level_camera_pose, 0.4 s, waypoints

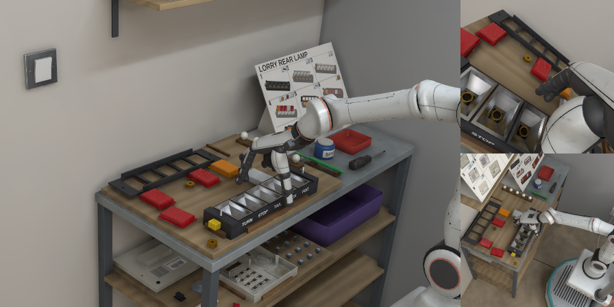R 158 891 1598, -2 100 0, -74 -1 67, 136, tips 21 -16 175, 33 146 178, 9 144 178, -14 57 93, -30 55 84. Camera 969, 3 45 89, 100 -7 0
R539723650498600500426499567136t500500500i500500500m500500500r500500500l500500500

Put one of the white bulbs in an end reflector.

R540721650498600501426498567126t500512501i500494499m501495500l501500499
